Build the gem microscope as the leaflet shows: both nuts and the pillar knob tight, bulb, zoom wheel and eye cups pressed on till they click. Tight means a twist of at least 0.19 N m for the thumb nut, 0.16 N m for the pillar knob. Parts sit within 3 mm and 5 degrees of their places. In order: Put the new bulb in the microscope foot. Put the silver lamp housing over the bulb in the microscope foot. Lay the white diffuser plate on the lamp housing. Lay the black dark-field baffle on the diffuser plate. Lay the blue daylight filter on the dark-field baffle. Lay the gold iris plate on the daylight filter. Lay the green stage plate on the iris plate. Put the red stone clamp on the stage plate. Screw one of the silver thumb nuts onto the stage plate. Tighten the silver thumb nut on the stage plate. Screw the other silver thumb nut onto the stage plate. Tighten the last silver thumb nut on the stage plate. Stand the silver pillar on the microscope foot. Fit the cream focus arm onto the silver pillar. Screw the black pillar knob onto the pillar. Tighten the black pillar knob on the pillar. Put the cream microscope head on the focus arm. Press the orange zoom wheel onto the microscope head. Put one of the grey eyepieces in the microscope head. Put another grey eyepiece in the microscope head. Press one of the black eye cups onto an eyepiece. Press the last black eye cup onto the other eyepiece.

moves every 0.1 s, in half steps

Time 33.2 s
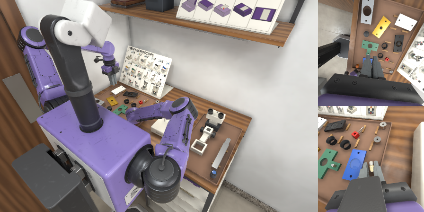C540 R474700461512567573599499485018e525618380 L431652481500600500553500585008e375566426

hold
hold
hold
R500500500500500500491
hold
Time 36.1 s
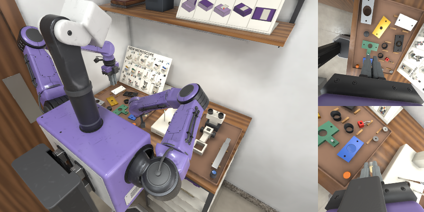C540 R480686450512580559590466528012e531599375 L431652481500600500553500585008e375566426

R546500441453436441500
R550498446455436440500e503468488
R555500450455434440500e503476490
R558498458453434441500e501484494
R562498463453434439500e496488496
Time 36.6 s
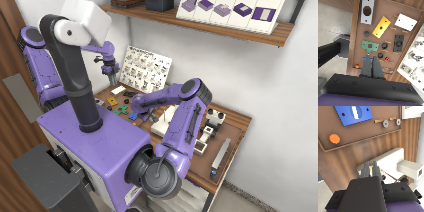C540 R491686440525588541549452573012e532592373 L431652481500600500553500585008e375566426

R563496471453434439500e494490499
R566496477455434438500e492494501
R569494484455436440500e490496503
R571492488455436440500e490498503
R574492494455436440500e494500503
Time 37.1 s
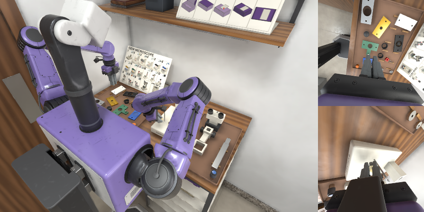C540 R504685436545584531493469595012e531591373 L431652481500600500553500585008e375566426

R574494500457436440500e492504505
R565500503462444448500e493508507
R553506504469456457500
R532510503479470472500
R518512502
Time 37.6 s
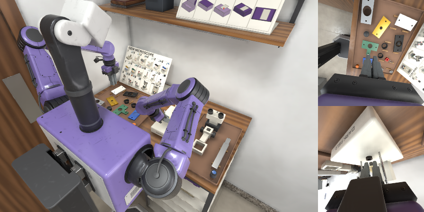C540 R515685437559575530456498590012e529592374 L431652481500600500553500585008e375566426

R508510501
R504508500
hold
hold
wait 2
R500502498500500498500
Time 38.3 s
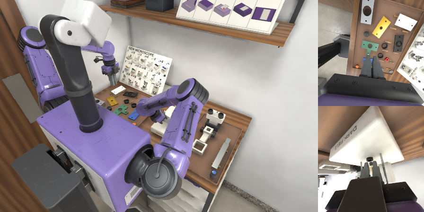C540 R516687437560574531455500589012e529593374 L431652481500600500553500585008e375566426

R502506496498500498500
R502508496
R500510496
R500510498
R500510500
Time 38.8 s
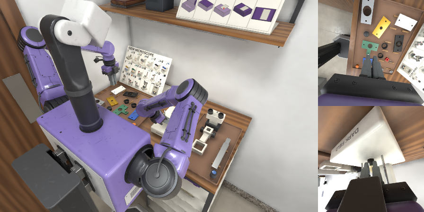C540 R516688436560574530455501589012e529594375 L431652481500600500553500585008e375566426

R500510500
R500512500
R500514500
R500512500
R500510498
